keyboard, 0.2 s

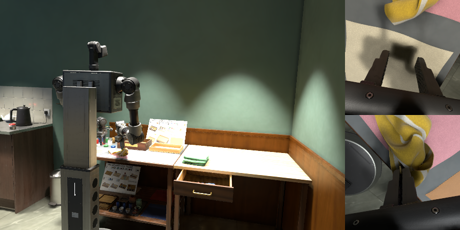R -407 531 1994, 7 98 17, 61 -18 77, 3. L -623 533 2150, 2 99 12, -22 12 -97, 44. Base. Camera 1423, 0 12 99, 100 -3 0

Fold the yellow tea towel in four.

R> a1 r6 w5 i1 j1 L> r2 w1
